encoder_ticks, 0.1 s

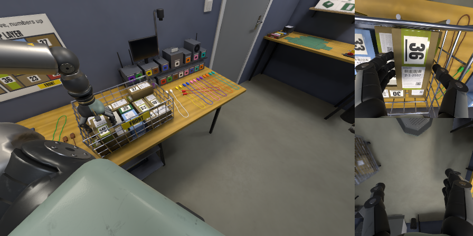R joints 165 38 -141 108 -84 51 75, 438 -304 395, 0 0 -100, 48 88 0, 126, tips 0 -75 145, 23 74 147, 0 74 147, -23 74 147. L joints 24 121 -40 126 -67 14 88, 273 535 139, -6 4 -100, -91 41 7, 82, tips 0 51 145, 23 -49 147, 0 -49 147, -23 -48 147. Torso joints 690. Base. Head 29 49. Camera 120 39 614, 58 32 -75, 48 -88 0
3921,2484,444,3276,1097,2625,2903,126,0,-75,145,23,74,147,0,74,147,-23,74,147,2320,3421,1591,3483,1283,2211,3047,82,0,51,145,23,-49,147,0,-49,147,-23,-48,147,690,0,0,2048,2374,2602

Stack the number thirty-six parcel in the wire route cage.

3921,2483,444,3274,1096,2626,2901,126,0,-75,145,23,74,147,0,74,147,-23,74,147,2158,3422,1739,3461,1222,2236,3080,82,0,51,145,23,-49,147,0,-49,146,-23,-49,147,690,0,0,2048,2373,2602
